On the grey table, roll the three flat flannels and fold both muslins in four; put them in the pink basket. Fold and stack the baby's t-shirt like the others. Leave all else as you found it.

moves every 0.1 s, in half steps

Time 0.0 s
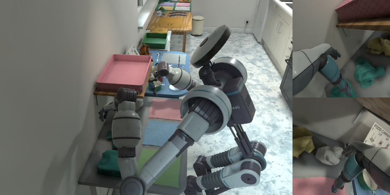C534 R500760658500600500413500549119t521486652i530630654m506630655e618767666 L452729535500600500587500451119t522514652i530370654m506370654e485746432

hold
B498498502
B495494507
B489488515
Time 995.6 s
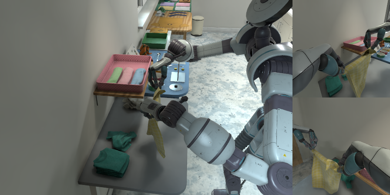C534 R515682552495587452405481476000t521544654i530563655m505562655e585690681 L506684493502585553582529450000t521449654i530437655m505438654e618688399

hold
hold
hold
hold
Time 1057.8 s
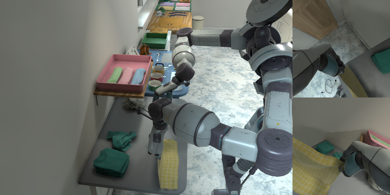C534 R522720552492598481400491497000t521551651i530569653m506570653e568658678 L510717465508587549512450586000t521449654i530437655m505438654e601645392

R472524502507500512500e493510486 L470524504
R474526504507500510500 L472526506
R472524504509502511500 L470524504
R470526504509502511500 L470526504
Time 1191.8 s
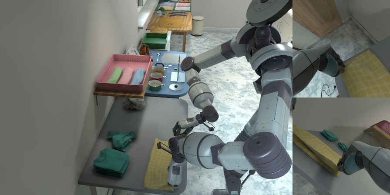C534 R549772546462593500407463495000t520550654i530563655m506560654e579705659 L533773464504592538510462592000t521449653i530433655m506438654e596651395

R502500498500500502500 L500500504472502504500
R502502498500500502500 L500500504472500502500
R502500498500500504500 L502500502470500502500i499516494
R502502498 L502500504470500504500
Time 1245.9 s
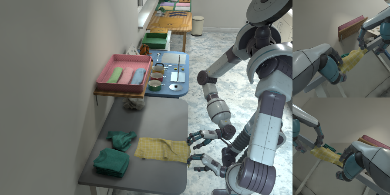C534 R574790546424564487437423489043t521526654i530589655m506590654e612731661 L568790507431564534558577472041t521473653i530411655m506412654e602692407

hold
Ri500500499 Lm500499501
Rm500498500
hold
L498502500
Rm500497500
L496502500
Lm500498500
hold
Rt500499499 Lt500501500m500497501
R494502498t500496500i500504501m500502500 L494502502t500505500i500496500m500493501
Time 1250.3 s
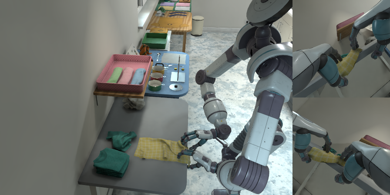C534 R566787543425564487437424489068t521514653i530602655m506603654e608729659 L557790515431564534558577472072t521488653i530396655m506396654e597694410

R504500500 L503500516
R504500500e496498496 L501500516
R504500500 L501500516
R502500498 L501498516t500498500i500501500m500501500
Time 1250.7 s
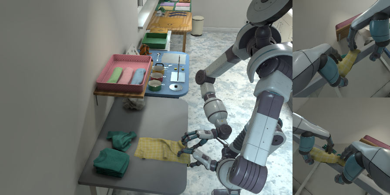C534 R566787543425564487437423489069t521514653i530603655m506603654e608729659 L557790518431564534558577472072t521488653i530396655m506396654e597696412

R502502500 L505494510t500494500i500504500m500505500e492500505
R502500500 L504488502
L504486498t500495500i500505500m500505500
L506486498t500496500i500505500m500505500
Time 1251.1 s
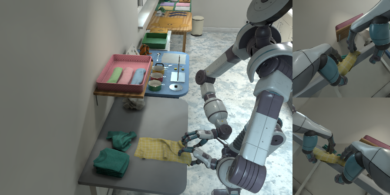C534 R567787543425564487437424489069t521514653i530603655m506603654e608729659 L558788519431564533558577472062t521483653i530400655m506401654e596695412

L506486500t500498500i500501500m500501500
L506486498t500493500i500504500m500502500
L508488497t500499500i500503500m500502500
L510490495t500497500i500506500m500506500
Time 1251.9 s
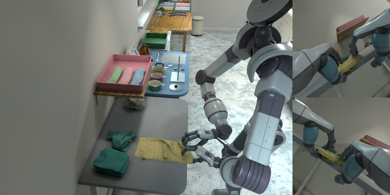C534 R567787543425564487437424489069t521514653i530603655m506603654e608729659 L561784518431564534558577472042t522475653i530412655m506412654e598693409

Lt500496500
L502498498t499500500i500501500m500499500
Lt500496499i500505499m500502499
Lt500499500i500500499m500501500
Lt500499500i500501500m500500501
Lt500495500i500503500m500501500
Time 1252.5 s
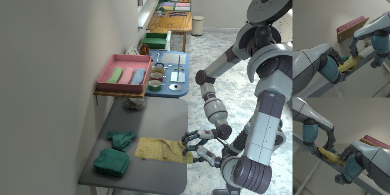C534 R567787543425564487437424489069t521514653i530603655m506603654e608729659 L562783517431564534558577472035t521471653i530416654m506414654e599692408

Lt500499500i500500501m500501500
L502502500i500499500
L504504500t500494499i500504499m500503499
L504504498t500499500i500502500m500501500
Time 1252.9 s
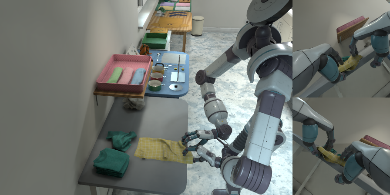C534 R567787543425564487437424489069t521514653i530603655m506603654e608729659 L563783517431564534558577472030t522468653i530418654m506416654e599692409

L502502498t500497500i500503500m500504500
L502502498t500498501i500502501m500504501
L504502498i500504500m500504500
L504502498t500496500i500504500m500505500
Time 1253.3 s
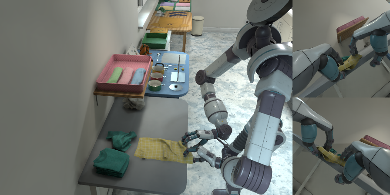C534 R567787543425564487437424489069t521514653i530603655m506603654e608729659 L563784517431564534558577472023t522464653i530422655m506420655e599693408

L504502498t500495500i500505500m500505500
L506504498t500495500i500505500m500505500
L506506498t500496500i500505500m500505500
L506504498t500495500i500506500m500505500
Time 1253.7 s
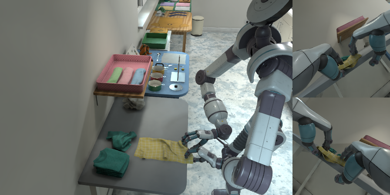C534 R567787543425564487437424489069t521514653i530603655m506603654e608729659 L564785516431564534558577472011t522459653i530428655m506426655e600693408

L504502500t499495500i500506500m500505500
Lt499495500i500506500m500505500
Lt500495500i500506500m500505500
Lt500495500i500507499m500505500
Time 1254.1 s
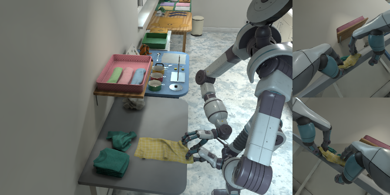C534 R567787543425564487437424489069t521514653i530603655m506603654e608729659 L565785516431564534558577472001t521454654i530434656m506432655e600693409

Lt500494499m500506499
L500502498t500497499i500505499m500507499
Lt501484495i499512496m500506497
Lt503472490i498520492m501509495
Lt504464485i498525489m501512493
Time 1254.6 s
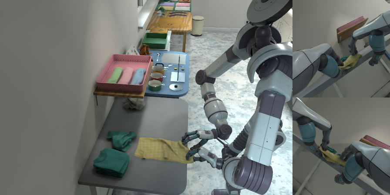C534 R567787543425564487437424489069t521514653i530603655m506603654e608729659 L565785516431564534558577472000t520454654i528436655m505435655e600693408

hold
hold
Lm502511494
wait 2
L502504500
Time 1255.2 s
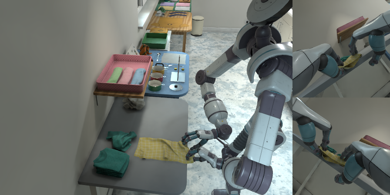C534 R567787543425564487437424489069t521514653i530603655m506603654e608729659 L565785516431564534557577472000t521453654i530436655m505435655e600693408

R502498500t500496500i500503500m500503500 L506502498
R504496500t500493500i500507500m500507500 L512500497
R504496502t500493500i500507500m500507500 L516498495
R504496502 L516496495e500496496
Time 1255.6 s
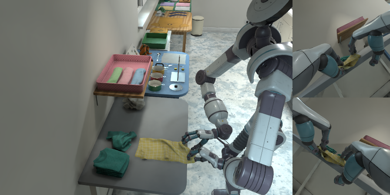C534 R567786543425564487436424489081t521508653i530609655m506609654e608729659 L567784516431564534558577472000t521453654i530436655m505435655e601693408

R506496500 L516494495
R506496500t500498500i500501500m500501500 L514494497
R506498500t500495500i500505500m500504500 L518496495
R508500501t500495500i500505500m500505500 L520498495
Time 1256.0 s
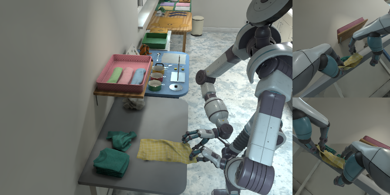C534 R568786543425564487437424489087t521504653i530612655m506612654e609729660 L570783515431564533558577472000t521453654i530436655m505435655e602692407

R508502499 L520500495
R506502502 L518498497
R506502502 L518500495
R508502501 L520500495
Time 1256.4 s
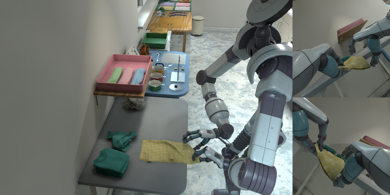C534 R570786543425564487437424489094t521501653i530615655m506615654e609730660 L574783514431564534558577472000t521453654i530436655m505435655e603692406

R508502499 L520500495
R508504499 L520498495
R508502499 L518498495
R508502501 L518500495e500500500
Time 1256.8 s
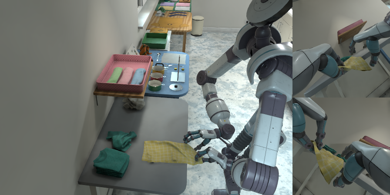C534 R571786543425564487437424489094t521501653i530615655m506615654e610730660 L578783512431564534558577472000t521453654i530436655m505435655e605692406

R508502501 L520500495
R506502502 L518500495
L512500497
hold
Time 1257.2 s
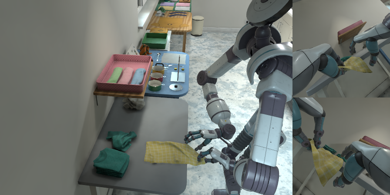C534 R573786543425564487437424489094t521501653i530615655m506615654e611731660 L581783512431564534558577472000t521453654i530436655m505435655e605693405

hold
hold
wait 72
R498506498500498502500t500497500i500503500m500503500e490496497
R496510496500494502500t500494500i500506500m500506500
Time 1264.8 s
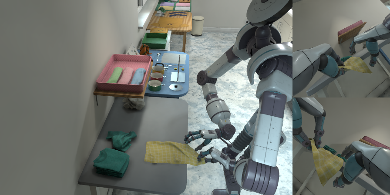C534 R572787543424564486437423488098t521499653i530617655m505617654e611730660 L581783512431564534558577472000t521453654i530436655m505435655e605693406

R494512496500492502500t501491500i500509500m500509500
R494512496498492502500t501491499i500508500m500510500
R494512498498492502500t500493498i500505499m500508500
R494512496500492502500t500496499i500503499
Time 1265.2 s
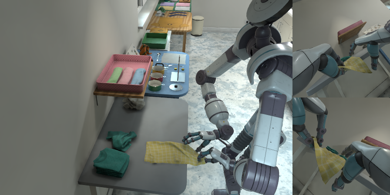C534 R571790542424563481439422485119t521488652i530627654m505629654e609729660 L581783512431564534558577472000t521453654i530436655m505435655e605693406

R494512496500494502500
R492512495498494502500
R491508493
R493502490500496500500
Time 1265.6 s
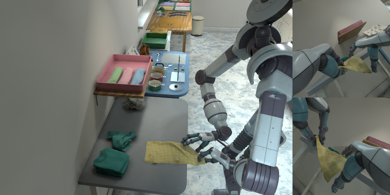C534 R570792541424561478441421483119t521487652i530628654m505629654e608729659 L581783512431564534558577472000t521453654i530436655m505435655e605693406

R495500486
R495502486500498500500
R495502486500498500500
R495502488500498500500e489498491
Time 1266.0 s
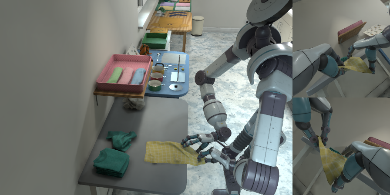C534 R569792538425562477441421482119t521487652i530628654m505629654e607729658 L581783512431564534558577472000t521453654i530436655m505435655e605693406

R493502488500498500500
R493502486
R495502486500498500500
R495500486
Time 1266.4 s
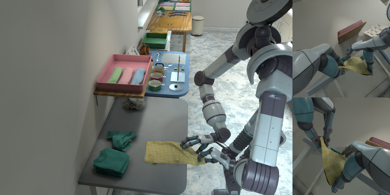C534 R567792535425561476441421481119t521487652i530628654m505629654e605729655 L581783512431564534558577472000t521453654i530436655m505435655e605693406

R495502488500498500500
R495502488t500501500i500495501m500498500
R502498494t500504501i500492501m500494500
R508494497t500507501i500490500m500491500
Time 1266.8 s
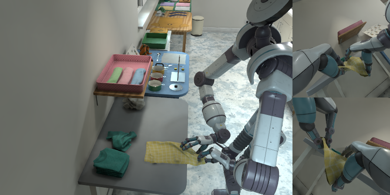C534 R567792534425561476442421481113t522490653i530621655m505625654e605730654 L581783512431564534558577472000t521453654i530436655m505435655e605693406

R512490499t500509501i500490500m500490500
R512490501t500510500i500496500m500495500
R512490501t500504500i500497500m500495500e496498502
R512492501t500504500m500495500
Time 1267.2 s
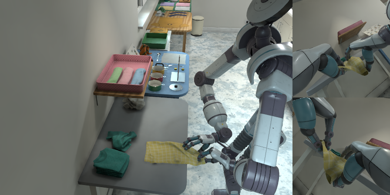C534 R570790534425561476442421481095t522499653i530614655m506616654e605730655 L581783512431564534558577472000t521453654i530436655m505435655e605693406

R512490499t500503500i500498500m500498500
R512490499t500510500i500494500m500498500
R512490499t500502500i499500500
R512492501i500502500
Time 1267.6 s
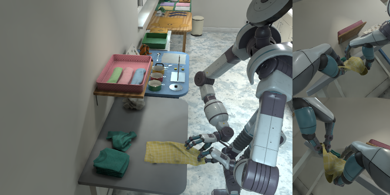C534 R572788534425562476441421481087t522505653i529611655m506614654e606730655 L581783512431564534558577472000t521453654i530436655m505435655e605693405

R512492501
R512490501t500498500
R512490499
R512490499t500501500i500498500m500498500
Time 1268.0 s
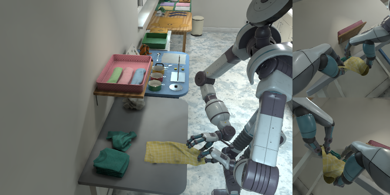C534 R575786534425562476441421481090t521503653i530613655m506613654e607730656 L581783512431564534558577472000t521453654i530436655m505435655e605693405

R512492501t500505500i500495500m500495500
R510492505500502498500t500509500i500492500m500492500
R510492505500504498500t500511500i500490500m500490500
R508490505502504498500t500511500i500489500m500489500e502500500
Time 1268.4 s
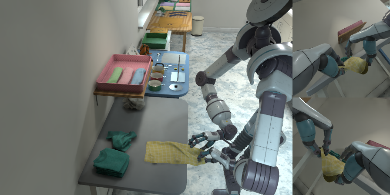C534 R577784535425562477440422482069t522513653i530603655m506603654e608730657 L581783512431564534558577472000t521453654i530436655m505435655e605693405

R510492505502504498500t500499500i500499500m500499500e502500500
R508492505500504498500t500503500i500497500m500499500
R510494505500504498500t500499500m500498500
R510492505500504498500t500504500i500495500m500495500
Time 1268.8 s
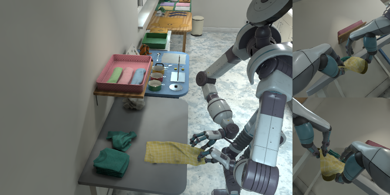C534 R579783536426564479439423483063t522515654i530598655m506600654e609730657 L581783512431564534558577472000t521453654i530436655m505435655e605693406

R510492505502504498500t500504500m500495500
R508494505502504498500t500504500m500497500
R504496504t500504500i500497500
R502498502500502500500t499500500i500499500
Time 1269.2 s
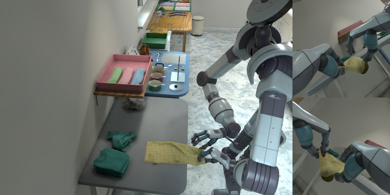C534 R580782537426565481437424484055t522520654i530595655m506596654e610731658 L581783512431564534558577472000t521453654i530436655m505435655e605693406

Rt500501500
Ri500501500
hold
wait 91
R496506502500498502500t500497500i500504500m500503500
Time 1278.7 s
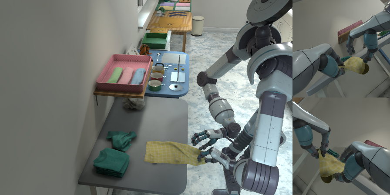C534 R580782537426564482437424484055t521520653i530596655m506596654e611731658 L581783512431564534558577472000t521453654i530436655m505435655e605693406

R492512503t500493500i500507500m500507500
R488516505498498502500t500490500i500510500m500510500
R488514505498498500500t500489500i500510500m500510500
R490514505500496500500t500489500i500510500m500510500e490494503
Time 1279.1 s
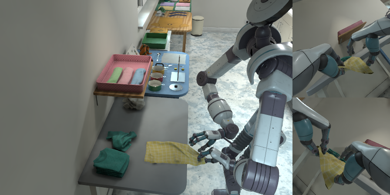C534 R578785538425564480439423484078t521509654i530608655m506607654e610731658 L581783512431564534558577472000t521453654i530436655m505435655e605693406

R490514503t500489500i500510500m500511500e488494501
R490514503500496502500t500489500i500511500m500511500
R488514503t500489500i500511500m500511500
R490514505500498502500t500490499m500510500
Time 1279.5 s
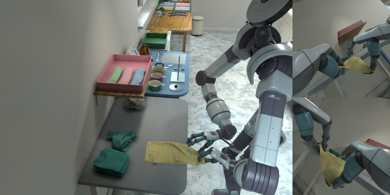C534 R576788538425563478440422482108t521494654i530623655m506622655e608730659 L581783512431564534558577472000t521453654i530436655m505435655e605693405

R490514503498498500500t500492498i500507499m500509500
R490514503498496500500t500495499i500505499
R488514503500496502500i500504499
R490514505
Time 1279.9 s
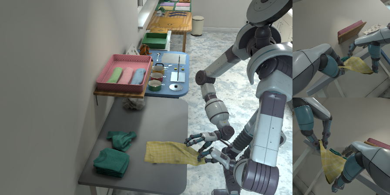C534 R574790539425562476441421481119t521487652i530629654m505629655e608729659 L581783512431564534558577472000t521453654i530436655m505435655e605693405

R490516503500498500500
R490512499500498500500
R487506493500496500500e487496493
R487504491e485496491
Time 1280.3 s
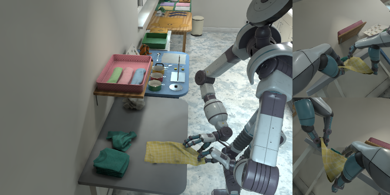C534 R571792538425562475442421480119t521487652i530629654m505629655e607729658 L581783512431564534558577472000t521453654i530436655m505435655e605693405

R487506491500498500500
R489506491500498500500
R487504489
R487504489500498500500
